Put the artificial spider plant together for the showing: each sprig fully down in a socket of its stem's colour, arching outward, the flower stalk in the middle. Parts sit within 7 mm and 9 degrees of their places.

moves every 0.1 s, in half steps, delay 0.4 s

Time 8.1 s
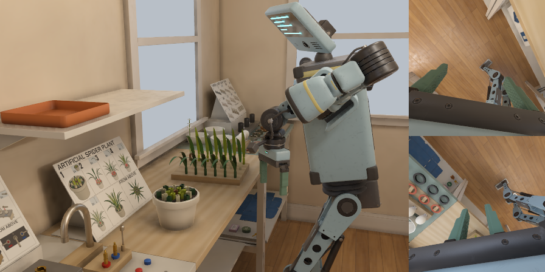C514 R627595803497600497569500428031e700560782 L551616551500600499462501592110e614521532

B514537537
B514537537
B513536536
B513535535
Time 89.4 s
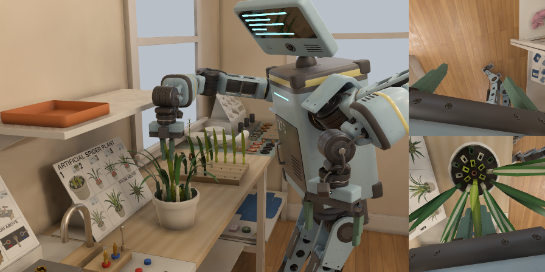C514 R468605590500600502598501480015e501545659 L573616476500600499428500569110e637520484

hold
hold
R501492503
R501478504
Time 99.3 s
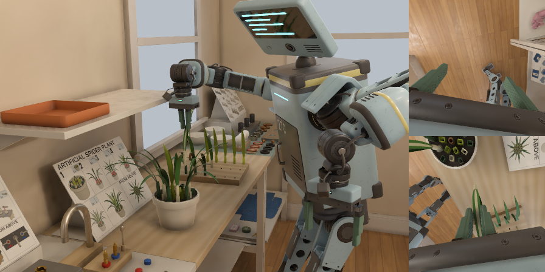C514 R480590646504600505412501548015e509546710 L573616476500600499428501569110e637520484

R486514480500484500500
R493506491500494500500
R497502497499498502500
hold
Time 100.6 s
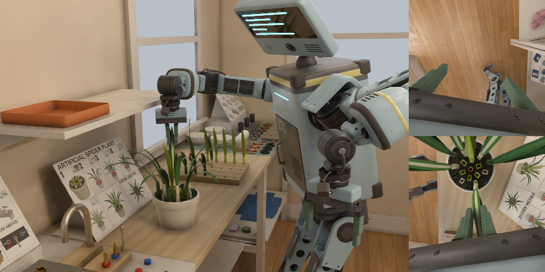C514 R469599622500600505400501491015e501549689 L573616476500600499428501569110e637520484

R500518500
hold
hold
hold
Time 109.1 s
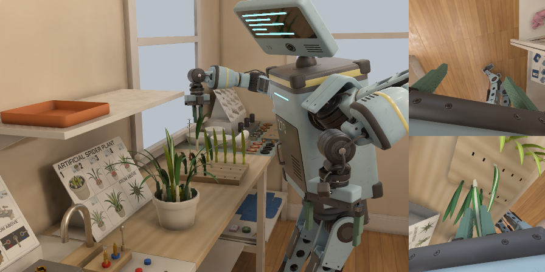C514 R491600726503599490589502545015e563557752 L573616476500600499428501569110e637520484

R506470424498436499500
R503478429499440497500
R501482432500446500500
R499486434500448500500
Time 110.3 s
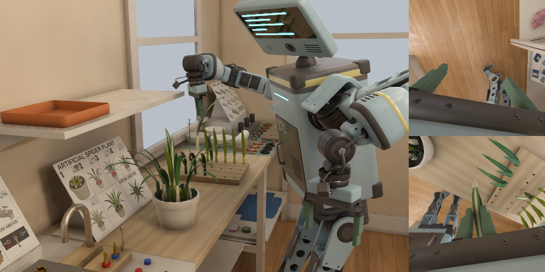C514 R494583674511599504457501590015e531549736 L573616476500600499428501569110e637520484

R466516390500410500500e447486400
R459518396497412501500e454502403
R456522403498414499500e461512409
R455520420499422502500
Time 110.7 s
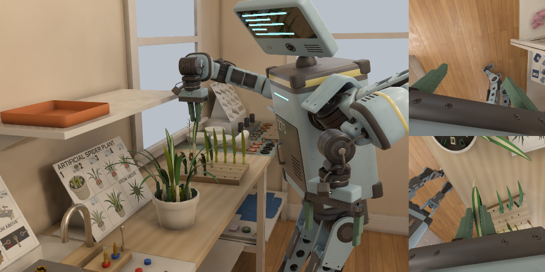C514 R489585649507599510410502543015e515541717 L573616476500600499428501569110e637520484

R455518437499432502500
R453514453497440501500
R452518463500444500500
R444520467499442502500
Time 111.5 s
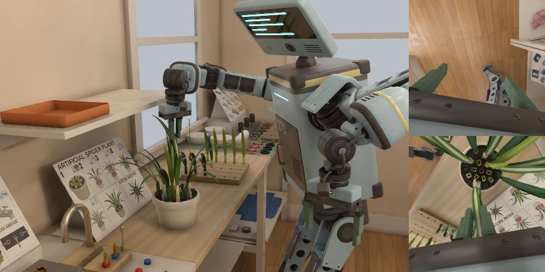C514 R472592617495599511420503441015e501543683 L573616476500600499428501569110e637520484

R477512500499480502500
R489506502
R497502501500498500500
R500500500
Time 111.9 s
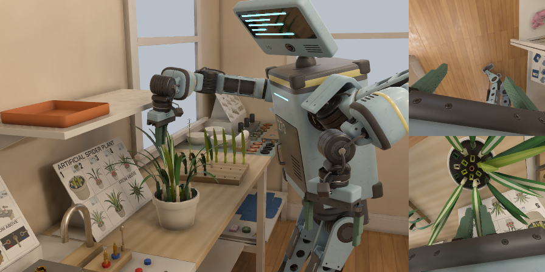C514 R458598611491599508455502411015e500547675 L573616476500600499428501569110e637520484

hold
hold
R501506498
R501514498
R499526497
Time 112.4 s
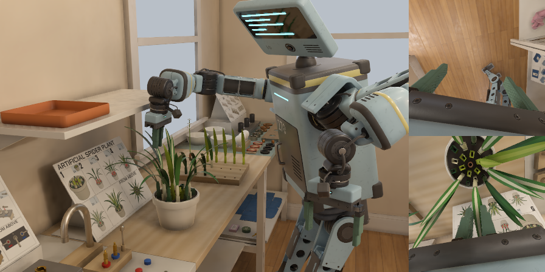C514 R456599611489599507460502408015e500548675 L573616476500600499428500569110e637520484

R498534499
R500534500
R499530502
R499518502
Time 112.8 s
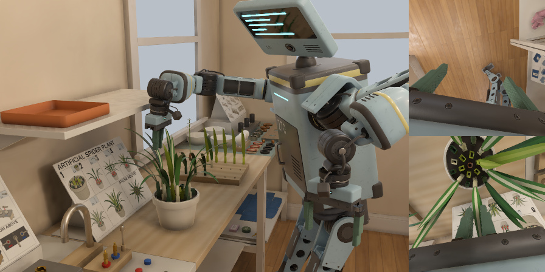C514 R456601611489599507460502408015e500549675 L573616476500600499428501569110e637520484

R500506500
hold
hold
R500506500500500500511
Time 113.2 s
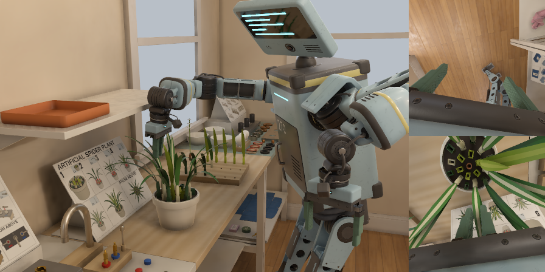C514 R456607611489599507460502408015e499552675 L573616476500600499428500569110e637520484

hold
R500504500
hold
R503490499
R503478497
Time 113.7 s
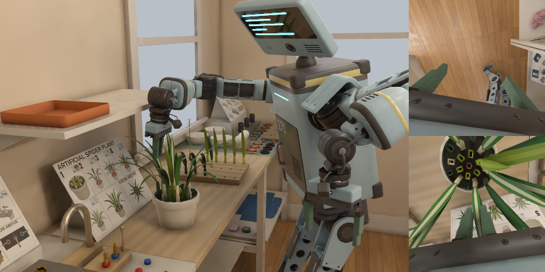C514 R456608611489599507460502408017e499552675 L573616476500600499428501569110e637520484

R507462498500504500500
R516454504500510500500
R530458517500528500500
R550470533500552500500
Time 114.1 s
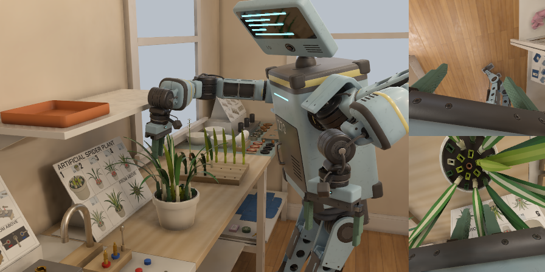C514 R456608611489599507460502408026e499552675 L573616476500600499428500569110e637520484

R565484549501572498500e510480555
R574492561501586498500
R576498566500594500500
R573506569500596500500
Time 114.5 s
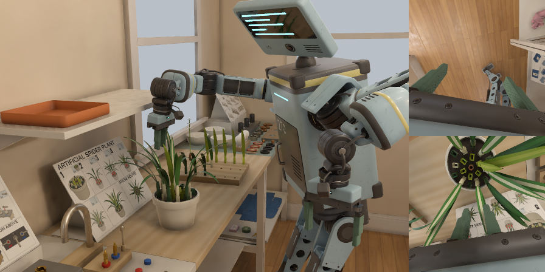C514 R458600612489599507454502411026e500548677 L573616476500600499428500569110e637520484

R567508573499596497500
R560510575501594498500
R556512575501594498500
R553514577501596498500e544502584
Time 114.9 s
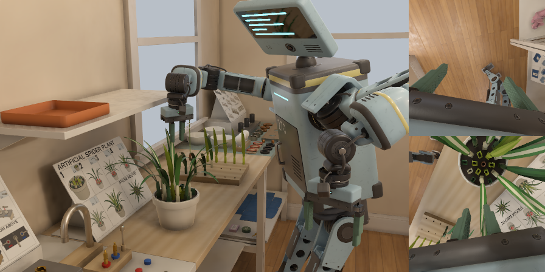C514 R475596625496599512409501458026e503545691 L573616476500600499428500569110e637520484

R550518580501594498500
R543518580501594498500
R539518580501594498500
R535516581502594501500
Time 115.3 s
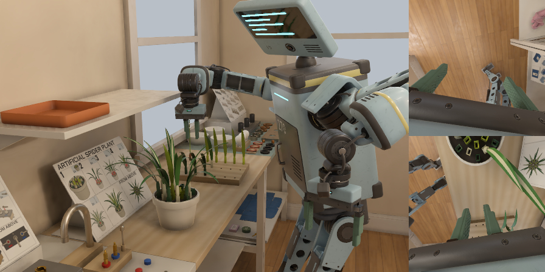C514 R488598641504599511404501529026e509546709 L573616476500600500428500569110e637520484

R528516580503592499505
R519516577501586498500e576512561
R512514572501578498500
R507510569503572499500
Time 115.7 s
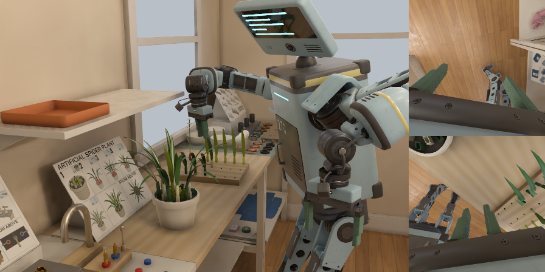C514 R498602659511599505448502585026e522548728 L573616476500600500428500569110e637520484

R502510565502566501500
R496508563500564500500
R487508570501568498500
R479510582501578498500
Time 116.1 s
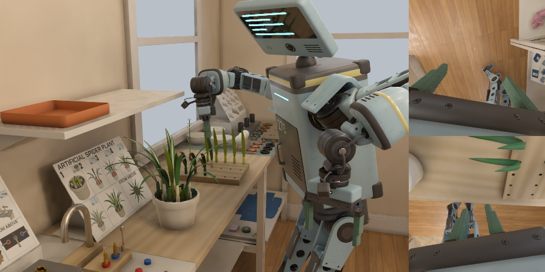C514 R503605676513599497512501599031e539552742 L573616476500600499428500569110e637520484

R463516589500586500500
R445520593502590501500
R429528583503586499500
R418538568501578498500
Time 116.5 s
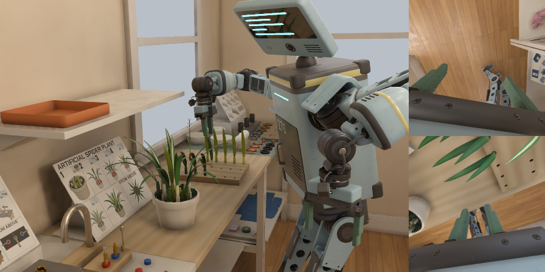C514 R502607691510599492560501580031e552555749 L573616476500600499428500569110e637520484

R419544547500564500500e462496486
R432544530502548501500
R450536516501532503500
R468530505502518501500
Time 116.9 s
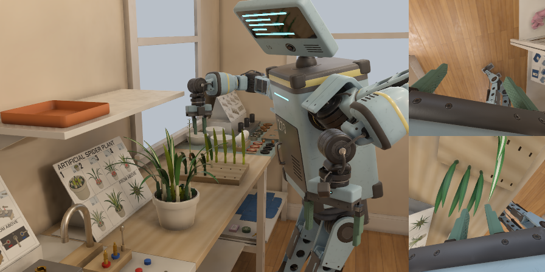C514 R491612710504599487597500525031e558557751 L573616476500600499428500569110e637520484

R481516500
R492506497502502501500
hold
hold
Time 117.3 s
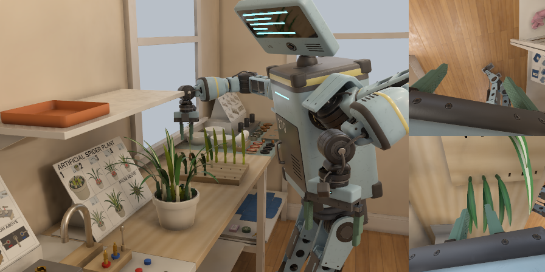C514 R476621718499599487599499486031e550557748 L573616476500600500428501569110e637520483

hold
R499514497497498501500
R498532493
R497548490
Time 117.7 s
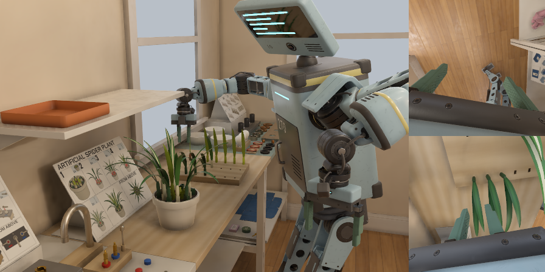C514 R473623718498599488598500482031e548558747 L573616476500600499428501569110e637520484

R497558490
R498556493
R498544495
R499528496
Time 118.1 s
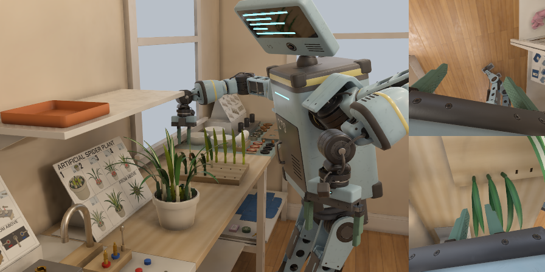C514 R473626717498599487599500483031e548559747 L573616476500600499428501569110e637520484

R501516498
hold
hold
R500500500500500500492
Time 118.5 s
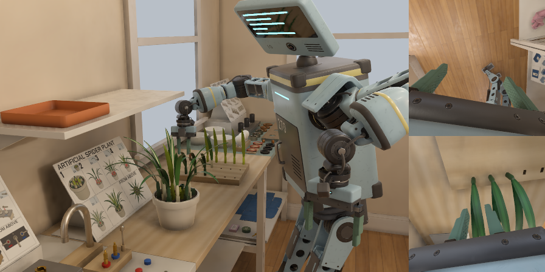C514 R473638716498599486599500483031e545561745 L573616476500600499428501569110e637520484

hold
R500500500500500500492
hold
R500500500500500500493
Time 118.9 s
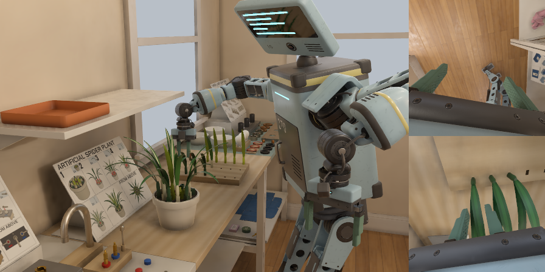C514 R473640715498599486599500483031e544562745 L573616476500600499428501569110e637520484

hold
R500498500500500500493
R500492500
R500484500
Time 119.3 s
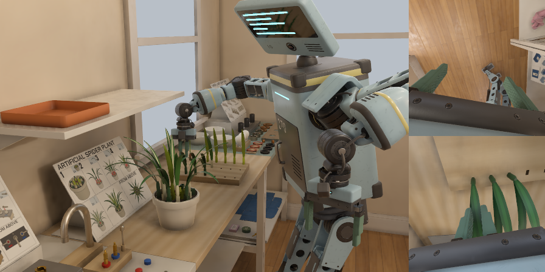C514 R473640715498599486599500483017e544562745 L573616476500600499428501569110e637520484

R500472500
R501468498
R501470498
R500476500
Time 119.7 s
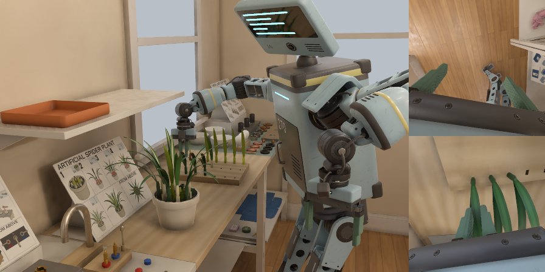C514 R473639715498599486599500483016e545562745 L573616476500600499428501569110e637520484

R499486502
hold
hold
hold
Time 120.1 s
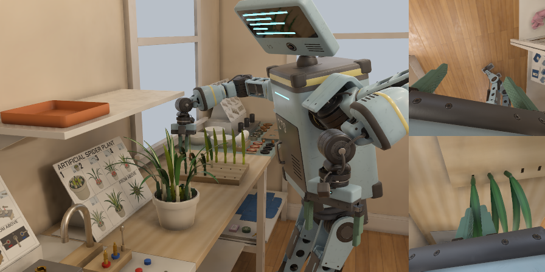C514 R473633715498599486599500483016e546560746 L573616476500600499428501569110e637520484

R506492502500496500500
R511480504500492500500
R519466507500488500500
R529456508500480500500
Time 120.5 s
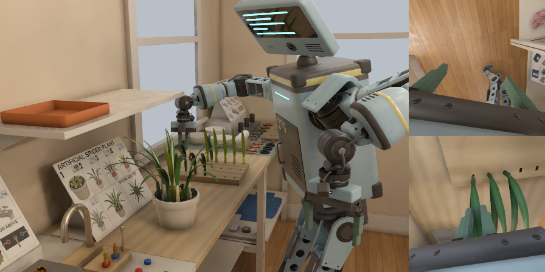C514 R473631715498599486599500483016e546560746 L573616476500600499428501569110e637520484

R544438507500466500500
R558420504498454499500
R564410493498446499500
R563408480501440498500
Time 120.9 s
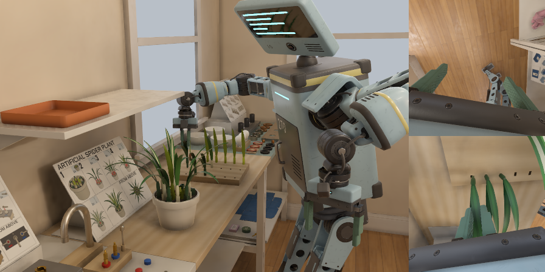C514 R476626717498599487600500491016e549559747 L573616476500600499428501569110e637520484

R552416463501442498500
R539428450499448497500
R527442444499454497500
R521452437498458499500
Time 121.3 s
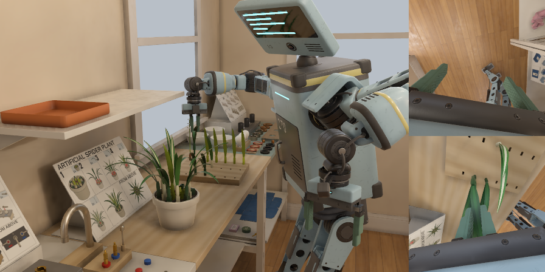C514 R489608717503599487596501527016e558557751 L573616476500600499428500569110e637520484

R517462423498460499500e461476486
R514466409498458499500
R508474407500460500500
R506484408500464500500
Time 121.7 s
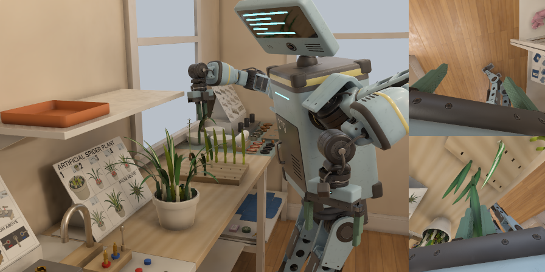C514 R497593706508599489579500561016e558555751 L573616476500600499428501569110e637520483

R505496404498466499500
R503502399498464499500e430476453
R499510391498462499500e422476440
R495516383498460499500e416482427
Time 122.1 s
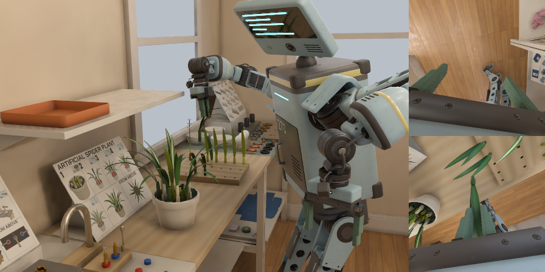C514 R499586687511599492557500582016e547549746 L573616476500600499428501569110e637520484

R494524381498458499500e416488416
R492530382500460500500
R488534385499462502500
R486536386497462501500
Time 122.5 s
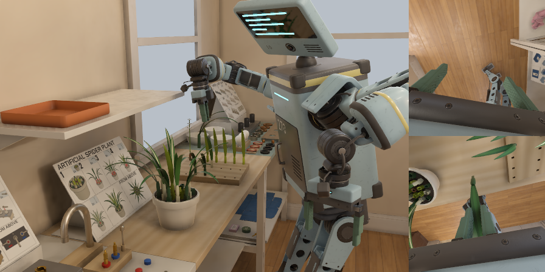C514 R500588663514599495531500595016e531544735 L573616476500600499428501569110e637520484

R485538390498462499500
R485540395500464500500
R488538410499470502500e469510410
R490532433497478501500
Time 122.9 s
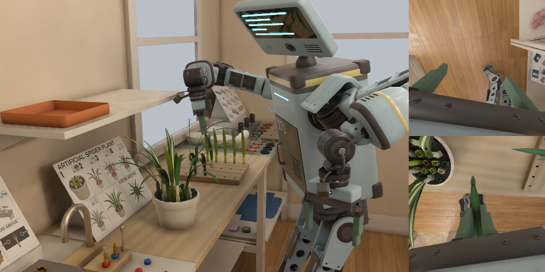C514 R498594637515599500500500600016e513543715 L573616476500600499428501569110e637520484

R492524459497486501500
R494518476499492502500
R495508490
R499502497
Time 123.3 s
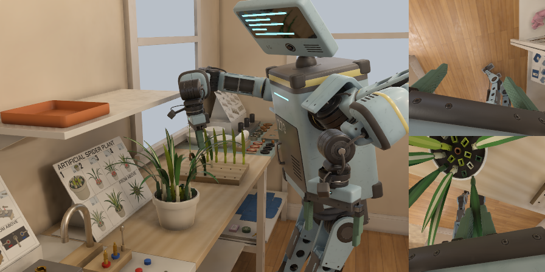C514 R496602616515599503475501597016e503546692 L573616476500600499428501569110e637520484

hold
hold
hold
hold
